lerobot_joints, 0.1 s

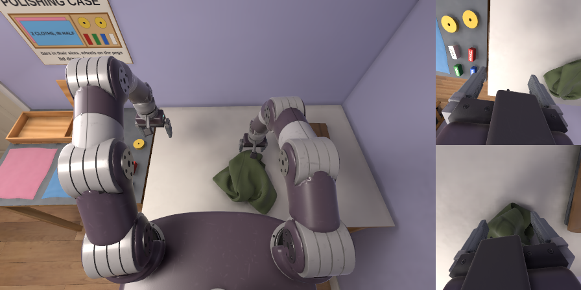R joints -4 65 27 64 -3 16 6, 533 -161 851, 14 0 -99, 1 -100 1, 94. L joints 8 42 18 85 0 35 -8, 503 249 1022, 0 0 -100, 0 -100 0, 94. Torso joints 858. Base. Head 0 58. Camera 13 1 1720, 53 0 -85, 0 -100 0
{"right_j1.pos": -3.6, "right_j2.pos": 64.8, "right_j3.pos": 27.4, "right_j4.pos": 64.2, "right_j5.pos": -2.7, "right_j6.pos": 15.6, "right_j7.pos": 5.6, "right_grip.pos": 100, "left_j1.pos": 7.8, "left_j2.pos": 41.7, "left_j3.pos": 18.4, "left_j4.pos": 84.8, "left_j5.pos": 0.2, "left_j6.pos": 34.9, "left_j7.pos": -8.0, "left_grip.pos": 100, "t1.pos": 858.2, "forward.pos": 0.0, "left.pos": 0.0, "turn_left.pos": 0.0, "pan.pos": 0.1, "tilt.pos": 57.9}

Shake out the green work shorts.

{"right_j1.pos": -3.7, "right_j2.pos": 65.8, "right_j3.pos": 27.3, "right_j4.pos": 63.4, "right_j5.pos": -2.7, "right_j6.pos": 15.3, "right_j7.pos": 5.7, "right_grip.pos": 100, "left_j1.pos": 7.8, "left_j2.pos": 41.8, "left_j3.pos": 18.4, "left_j4.pos": 84.8, "left_j5.pos": 0.2, "left_j6.pos": 34.9, "left_j7.pos": -8.0, "left_grip.pos": 100, "t1.pos": 858.2, "forward.pos": 0.0, "left.pos": 0.0, "turn_left.pos": 0.0, "pan.pos": 0.1, "tilt.pos": 57.9}
